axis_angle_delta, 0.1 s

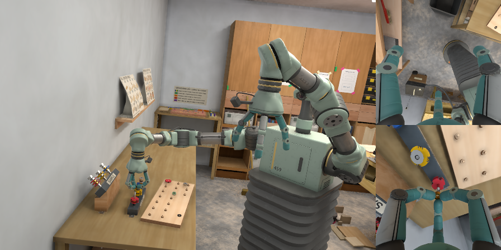R 522 -503 115, 0 0 -100, 27 96 0, 9, tips 0 -15 131, 10 6 131, -10 5 130. L 562 113 504, 0 0 -100, 0 -100 0, 142, tips 0 82 147, 71 -41 147, -71 -41 147. Base. Camera 1254 513 711, -69 -69 -22, -72 69 10

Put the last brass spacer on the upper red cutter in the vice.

right position: 0.0 0.0 -0.3; gripper: 0.0; thumb: 0.0 0.8 -0.6; index: -1.1 -0.7 -0.9; middle: 1.1 -0.6 -0.9
left position: 0.0 0.0 0.0
base: 0.0 0.0 0.0
